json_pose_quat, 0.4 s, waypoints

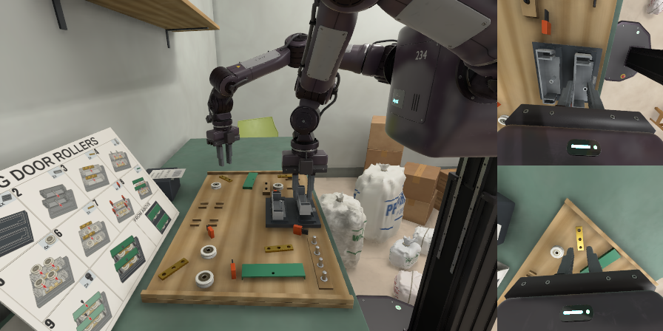R 611 -234 903, 0 0 -100, -70 -72 0, 24. L 365 0 891, 0 0 -100, -100 0 0, 26. Base. Camera 459 624 1221, 7 -93 -36, -100 -7 -4
{"right": {"position": [0.611, -0.234, 0.903], "rotation": [0.001, -0.927, 0.376, 0.001], "gripper": 0.024}, "left": {"position": [0.365, 0.000, 0.891], "rotation": [0.001, -0.708, 0.706, 0.002], "gripper": 0.026}, "base": [0.000, 0.000, 0.000]}

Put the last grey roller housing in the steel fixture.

{"right": {"rotation": [0.001, -0.927, 0.375, 0.000]}, "left": {"position": [0.365, 0.000, 0.889], "rotation": [0.001, -0.709, 0.705, 0.001], "gripper": 0.000}}
